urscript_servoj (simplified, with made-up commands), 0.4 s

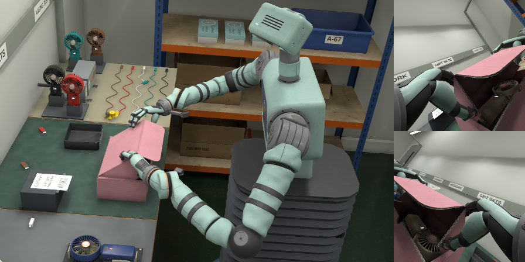R joints 27 52 -34 114 41 -15 36, 513 -111 138, 39 62 -68, 66 32 68, 61, tips 12 2 105, 18 76 106, 3 76 105. L joints 24 47 -29 114 55 -20 21, 514 107 137, 39 -62 -68, -66 32 -67, 61, tips 13 -2 104, 18 -76 105, 3 -76 105. Torso joints 228. Base. Camera 341 1497 1162, -1 -85 -53, -100 -3 7
right: servoj([0.4705, 0.9065, -0.5884, 1.9921, 0.7178, -0.2583, 0.6336])
right: rq_move(60)
right: set_thumb([0.012, 0.002, 0.105])
right: set_index([0.018, 0.076, 0.106])
right: set_middle([0.003, 0.076, 0.105])
left: servoj([0.4267, 0.8182, -0.4992, 1.9836, 0.9638, -0.3447, 0.3663])
left: rq_move(62)
left: set_thumb([0.013, -0.002, 0.104])
left: set_index([0.018, -0.076, 0.105])
left: set_middle([0.003, -0.076, 0.105])
set_torso([0.228])
set_base([0.000, 0.000, 0.0000])

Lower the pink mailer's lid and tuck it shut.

right: servoj([0.8624, 1.1558, -0.8698, 1.9856, 1.3716, -0.5397, 0.8183])
right: rq_move(37)
right: set_thumb([0.013, -0.002, 0.105])
right: set_index([0.018, 0.081, 0.105])
right: set_middle([0.003, 0.079, 0.105])
left: servoj([0.6914, 0.9894, -0.5977, 1.9715, 1.4242, -0.7840, 0.7426])
left: rq_move(38)
left: set_thumb([0.013, 0.002, 0.104])
left: set_index([0.018, -0.080, 0.106])
left: set_middle([0.003, -0.080, 0.105])
set_base([0.000, 0.000, 0.0002])
